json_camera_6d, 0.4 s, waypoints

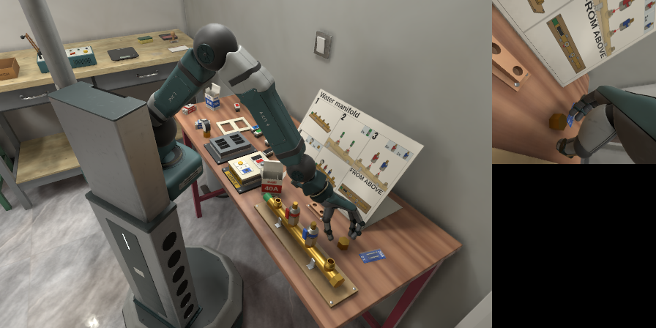R 268 198 824, 8 98 19, 99 -10 12, 46, tips 15 16 124, 21 77 126, 4 77 125. Base. Camera 721, -1 -78 -62
{"arm": {"position": [0.268, 0.198, 0.824], "rotation": [-0.132, -0.182, 0.974, 0.988, -0.100, 0.116], "gripper": 0.046, "thumb": [0.015, 0.016, 0.124], "index": [0.021, 0.077, 0.126], "middle": [0.004, 0.077, 0.125]}, "base": [0.000, 0.000, 0.000]}

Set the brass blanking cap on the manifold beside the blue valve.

{"arm": {"position": [0.280, 0.221, 0.844], "rotation": [-0.143, -0.178, 0.974, 0.986, -0.108, 0.126], "gripper": 0.046, "thumb": [0.015, 0.016, 0.124], "index": [0.021, 0.078, 0.126], "middle": [0.004, 0.078, 0.125]}, "base": [0.000, 0.000, 0.000]}
